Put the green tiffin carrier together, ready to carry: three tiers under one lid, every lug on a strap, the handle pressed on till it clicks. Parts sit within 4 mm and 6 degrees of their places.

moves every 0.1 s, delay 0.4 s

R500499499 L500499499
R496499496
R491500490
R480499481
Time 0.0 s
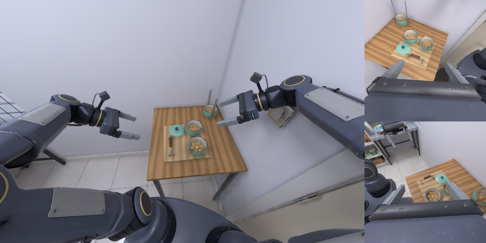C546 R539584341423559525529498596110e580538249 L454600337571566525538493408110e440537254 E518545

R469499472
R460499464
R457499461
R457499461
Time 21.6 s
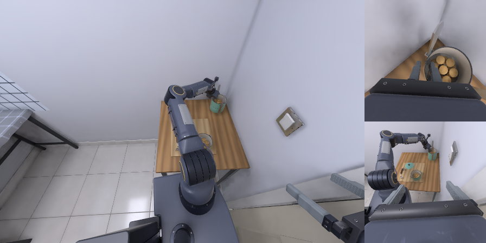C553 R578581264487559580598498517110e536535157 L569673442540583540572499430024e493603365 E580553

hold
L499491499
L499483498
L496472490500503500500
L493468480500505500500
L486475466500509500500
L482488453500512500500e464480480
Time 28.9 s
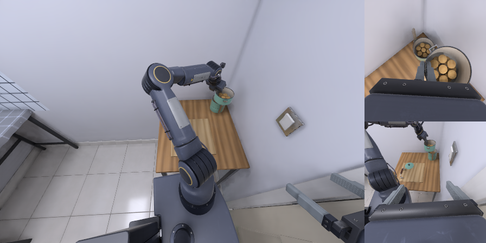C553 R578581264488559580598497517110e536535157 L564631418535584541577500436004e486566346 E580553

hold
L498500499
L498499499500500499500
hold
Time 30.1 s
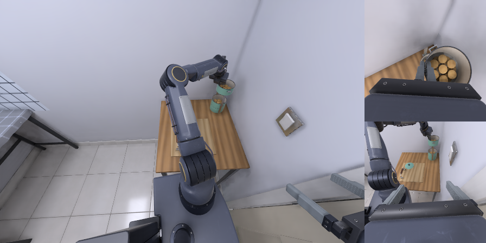C553 R578581264487559580598498517110e536535157 L567633435528584546586499449004e495574355 E580553

L499516498
L499510498
L499508498
hold
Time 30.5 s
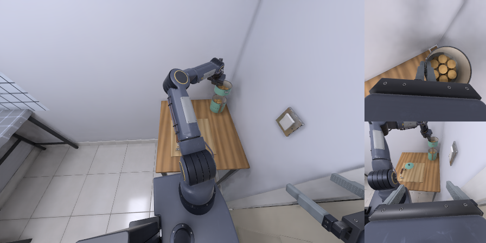C553 R578581264487559579598498517110e536535157 L567643440528584546586499450004e495580358 E580553

hold
hold
hold
hold
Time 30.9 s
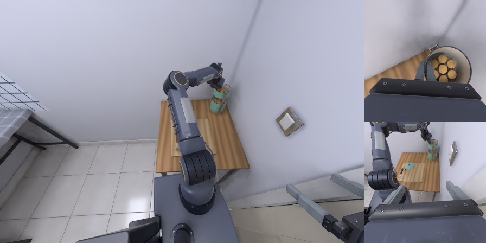C553 R578581264487559580598498517110e536535157 L566648440528584546586499450004e495582359 E580553

hold
L499497498
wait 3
L500503499
L500508499
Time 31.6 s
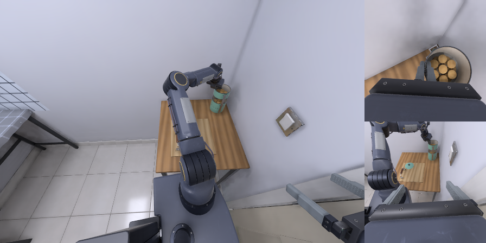C553 R578581264487559580598498517110e536535157 L566647440528584546586499449004e495582359 E580553

L500516498
L499521498e502508504
L499520498
L499514499
L499508499
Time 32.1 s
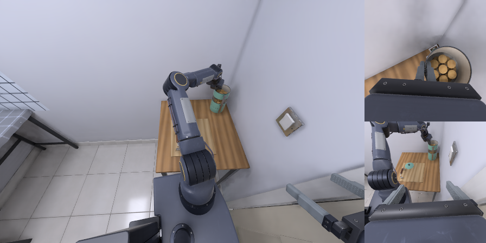C553 R578581264487559580598498517110e536535157 L567650440528584546586499449004e495584360 E580553

L499506499
hold
hold
hold
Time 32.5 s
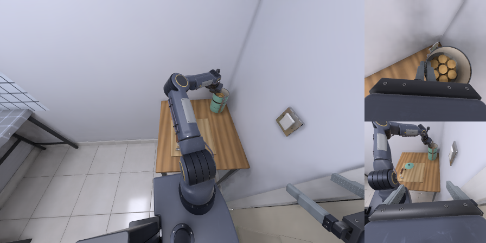C553 R578581264487559579598498517110e536535157 L567658440528584546586499449004e495586361 E580553

L500499498500500500520
hold
hold
L499499499
hold
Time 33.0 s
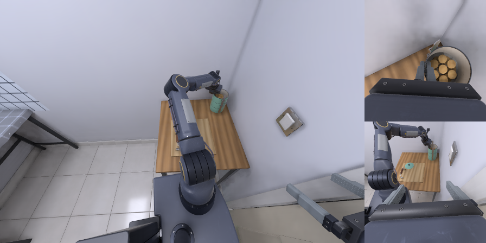C553 R578581264487559580598498517110e536535157 L567659440528584546586499449004e496587361 E580553

hold
hold
L499491499
L498482498
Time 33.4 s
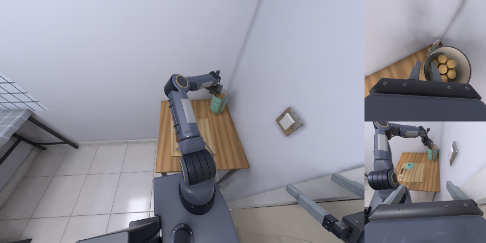C553 R578581264487559580598498517110e536535157 L567659440528584546586499449024e496587361 E580553

L494470494500498500500
L487464487500496500500e491470484
L475472475500493500500
L465487465501490500500
L460502459501489500500
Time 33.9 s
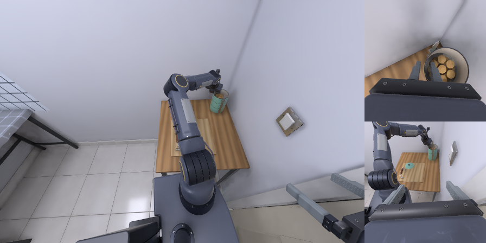C553 R578581264487559579598498517110e536535157 L566655439528584546586499450024e494583359 E580553

L459510458500488500522e492461466
L459516459500488500500e501464468
L461518461500489500500e507469472
L461521460500489500500
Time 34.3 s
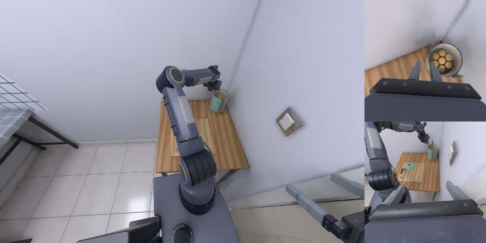C553 R578582264487559579598498517110e536535157 L555646429522584550592499460024e488567348 E580553

L461522461500488500500
L462524461500488500500e497491487
L462525461500488500500e481503493
L462526462500488500500
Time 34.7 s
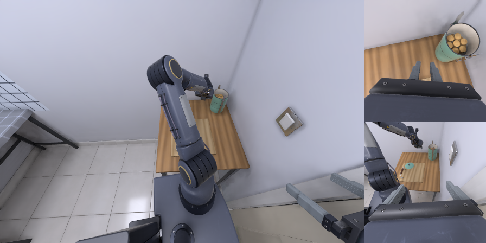C553 R578581264487559579598498517110e536535158 L538653413514584553597499476034e490553336 E580553

L464525464501489500500
L466524466501490500500
L469523468501491500500
L477517477501493500500
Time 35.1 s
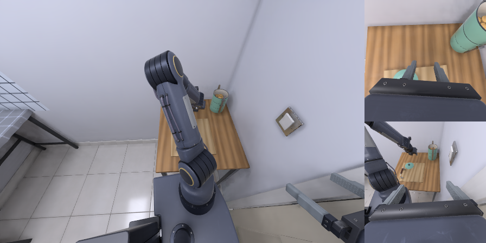C553 R578581264487559579598498517110e536535158 L522663397505583555600499492046e484552332 E580553

L484512483500495500500
L492505491
L497501497500499501500
hold
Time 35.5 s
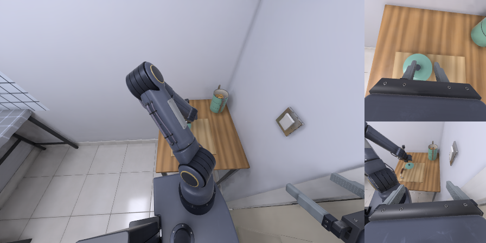C553 R578581264487559580598498517110e537535158 L509673384497583556600499506046e469562331 E580553

hold
hold
hold
L501500499
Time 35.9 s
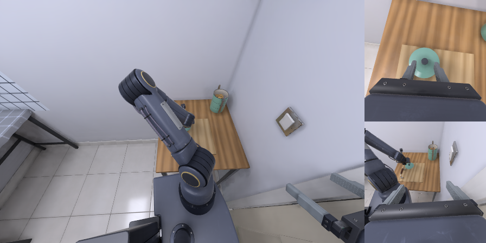C553 R578581264487559580598498517110e537535158 L505676381495583556600500509046e467563330 E580553

hold
L500500500
hold
L500500499
hold
L500502501
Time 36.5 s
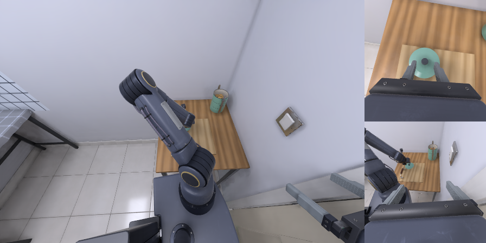C553 R578581264488559580598498517110e536535157 L506676381495583556600500510046e467563331 E580553

L499506505e500506506
L499513509
L499521511
L499523509
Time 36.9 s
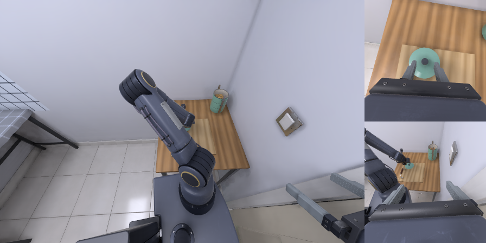C553 R578581264488559580598498517110e537535158 L506676381495583556600500510046e467564331 E580553

L499519504
L500511500
L500504499
hold
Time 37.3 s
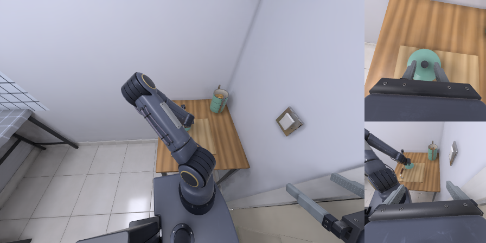C553 R578581264488559580598498517110e536535157 L505683385495583556600500510046e463573337 E580553

hold
L500499499500500500460
L500499499500500500460
L500499499500500500460
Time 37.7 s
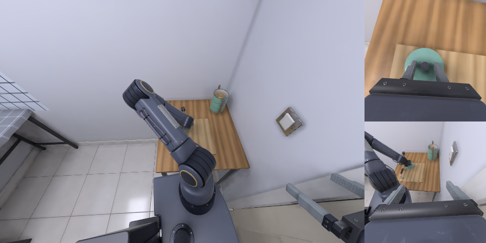C553 R578581264488559580598498517110e536535157 L505687386495583556600500509046e462577338 E580553

hold
L500499499500500500466
hold
hold
hold
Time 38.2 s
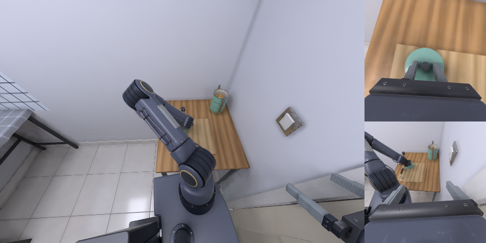C553 R578581264488559580598498517110e537535157 L505687386495583556600500510026e462577338 E580553

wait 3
L500492500
L502484501
L511474506500502500500
L522468513500504500500e531464497
L532464519500507500500e539462498
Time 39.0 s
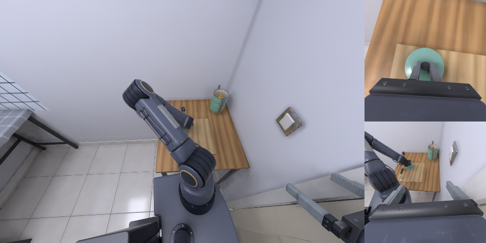C553 R578581264488559580598498517110e537535157 L505687386495583556600500510022e462576337 E580553

L537463522500508500500e541465497
L538465522500508500500e539471496
L538465523501508500500e537475495
L538465523501508500500
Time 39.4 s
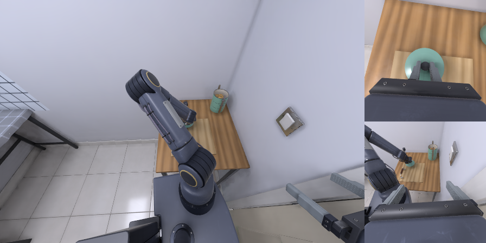C553 R578581264488559580598498517110e537535157 L513674391498583556600500504022e474563336 E580553

L539465523500508499500
L539466523500508499500
L539466524501508500500
L540467524501509500500
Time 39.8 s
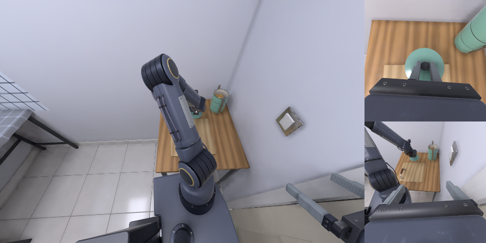C553 R578581264488559580598498517110e536535157 L529660400504583556600500493022e489552334 E580553

L540468524500509500500
L540470524500509500500
L542472525500509500500
L541478525501510500500e510522525
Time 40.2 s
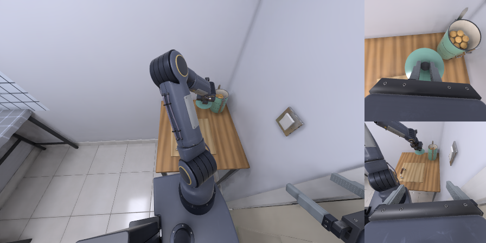C553 R578581264488559580598498517110e536535157 L546647410511583555598500481022e492552336 E580553

L538485523501510500500e514522525
L529496516501507499500
L517504509501504499500
L506504503501502500500
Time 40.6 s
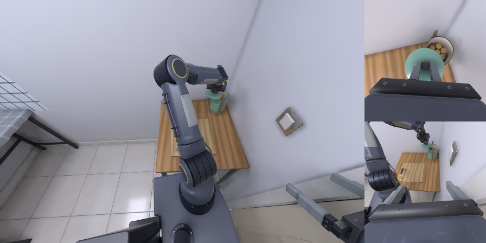C553 R578581264488559580598498517110e536535157 L563636421518583553595500468022e494561345 E580553

hold
hold
hold
hold
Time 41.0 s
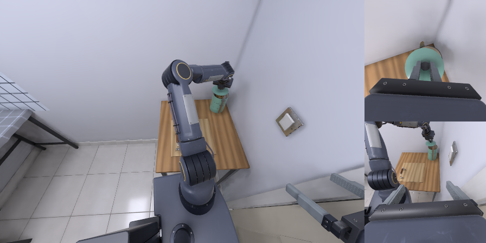C553 R578582264487559580598498517110e536535157 L572637426522583552592500461022e497567351 E580553

hold
hold
L498498498
hold
L499498499
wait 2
L503498502
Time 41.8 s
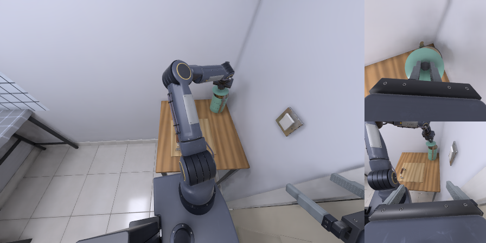C553 R578582264487559580598498517110e536535157 L571636425522583552592500461022e497567351 E580553

L507499507
L513502513499501500500
L515507516
L511516512
L504524503501500500500
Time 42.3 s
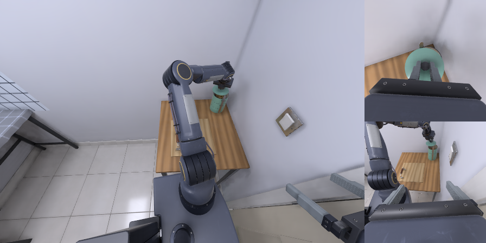C553 R578581264487559580598498517110e536535157 L573636427522583552592500461022e498568352 E580553

L500523499
L499518498
L499511499e503503502
L499507499
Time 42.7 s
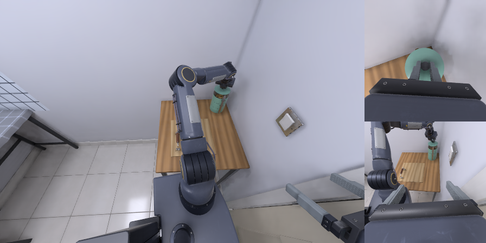C553 R578582264487559579598498517110e536535157 L578643432522583551592500460022e502576358 E580553

L500502498
hold
hold
hold
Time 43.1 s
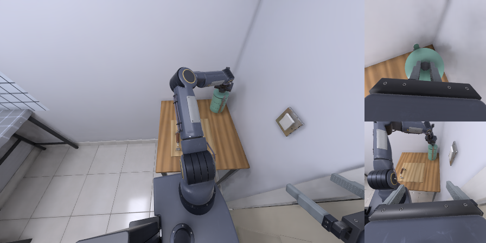C553 R578581264487559580598498517110e536535157 L578649432522583551592500460022e503578359 E580553

L499498499500500500520
hold
hold
hold
hold
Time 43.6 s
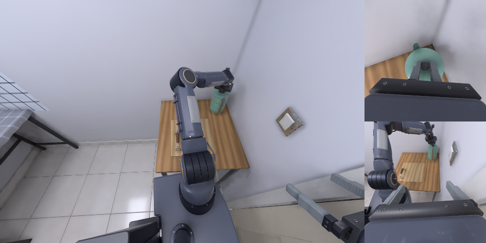C553 R578581264487559580598498517110e536535157 L578649432522583551592500460022e503578359 E580553

hold
L499492498
L497484495
L491473488500499499500
L484469481499497498500
L474479471499496498500
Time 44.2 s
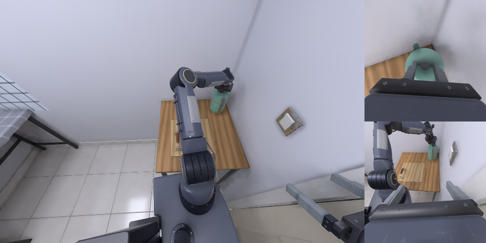C553 R578581264487559580598498517110e536535157 L578649432522583551592500460042e503577359 E580553

L466497463498495497500e478467469
L462508460498494496500
L461511460498494496500
L461513460498495496500
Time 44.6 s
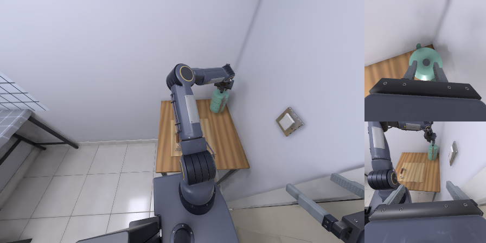C553 R578581264487559580598498517110e536535157 L573639426522583551593498463042e497567351 E580553

L462514460498495497500e496471463
L462514459498494497500e504471463
L462514458497494496500e510472463
L461515459497494496500e516475465
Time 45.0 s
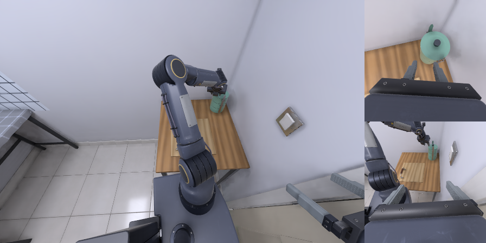C553 R578581264487559579598498517110e536535157 L557642410522583551595493470042e489554336 E580553

L462514461498495497500
L462515460498495497500
L461515460498495497500
L462516461498494497500
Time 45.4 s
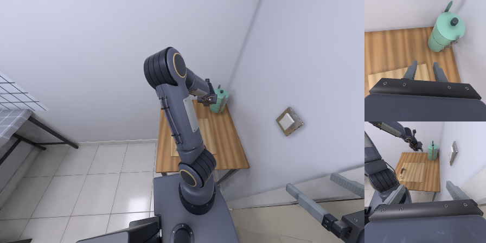C553 R578581265487559579598498517110e536535158 L541648394522583550597487479042e494542321 E580553

L462515461498494497500e509496494
L462515461498494496500
L461515462498495496500
L461516461498495497500
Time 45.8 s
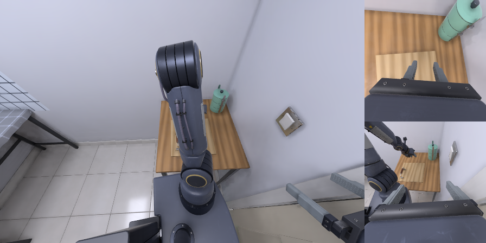C553 R578581265487559580598498517110e536535158 L525654378523584550597482486042e505536313 E580553

L461516460498494497500
L467514464498495497500
L471513468498496498500
L475510475499496499500
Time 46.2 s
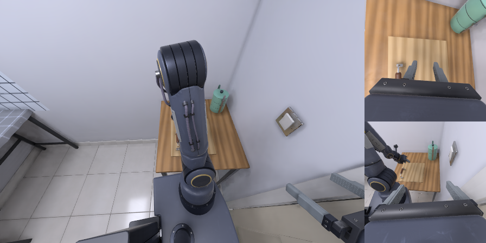C553 R578581264487559580598498517110e536535158 L509661363523584549597476494042e494538310 E580553

L480508480499497499500
L489505488
L495502495499499500500
hold
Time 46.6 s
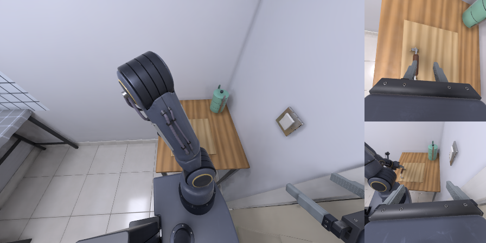C553 R578581265487559580598498517110e537535158 L496667349523584549596473502042e478542303 E580553

hold
hold
hold
L500500500
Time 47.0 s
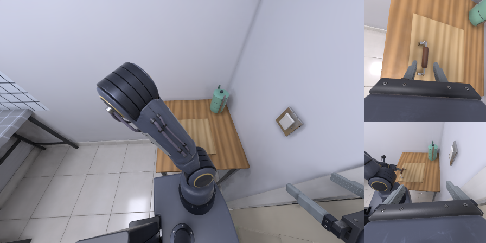C553 R578581265488559580598498517110e537535158 L492669345523584549596472504042e475543300 E580553

L500501501
hold
hold
hold
L502505503
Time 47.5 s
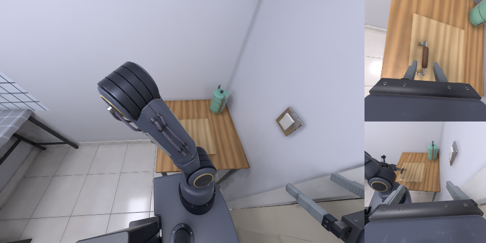C553 R578581265488559580598498517110e537535158 L492669345523584549596472504042e474543301 E580553

L504513508
L506523514
L507528517
L507525514e484527534
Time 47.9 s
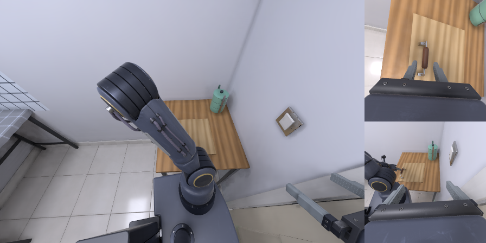C553 R578581265488559580598498517110e536535158 L492670346523584549596472504042e473544302 E580553

L504516508e488519518
L502507503e493510507
hold
hold
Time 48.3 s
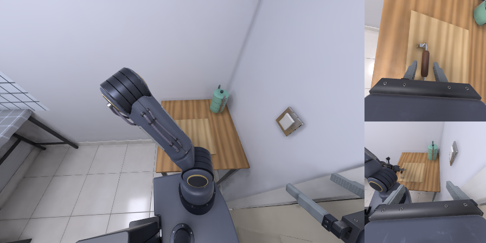C553 R578581264488559580598498517110e537535157 L495680352523584549596471504042e465555315 E580553

L500500499500500500460
L500500499500500500460
L500499499500500500460
hold
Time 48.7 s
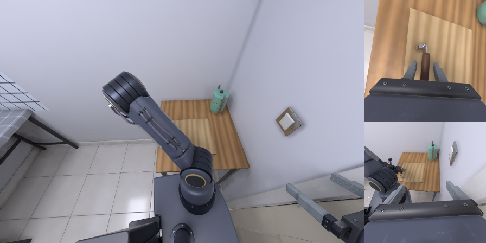C553 R578581265488559580598498517110e537535158 L495682353523584549596472504042e463557317 E580553

hold
L501500500500500500472
L500500500
hold
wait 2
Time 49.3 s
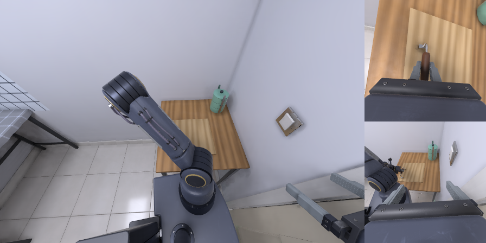C553 R578581265488559580598498517110e537535158 L495682352523584549596472504020e463557317 E580553

L500493500
L502486501
L511478509500503500500
L521474520500505500500
L529474528500506500500
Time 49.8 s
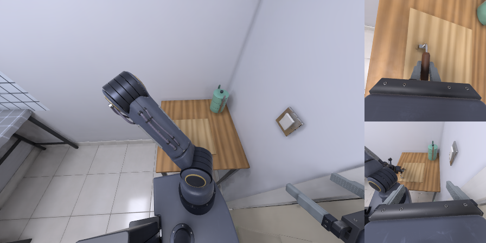C553 R578581265488559580598498517110e537535158 L495682353523584549596472504020e464556316 E580553

L534474532501506500500
L536474533501505500500
L536475534501505500500
L535476534501504499500
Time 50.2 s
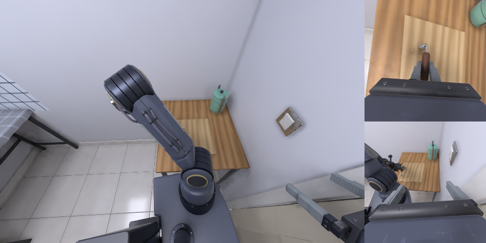C553 R578581265488559580598497517110e537535158 L501673358524585548596472500020e473548313 E580553

L535476534500503499500
L535477534500503500500
L536477534
L537478535
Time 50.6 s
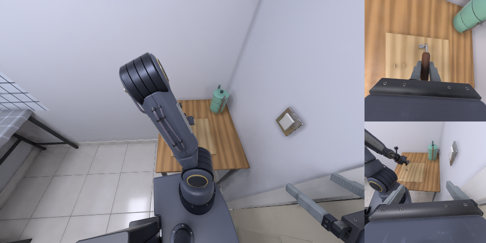C553 R578581265488559580598498517110e536535158 L516663372528584546596473493020e481544314 E580553

L535479534
L535479535
L535479535501498500500
L536480536501497500500
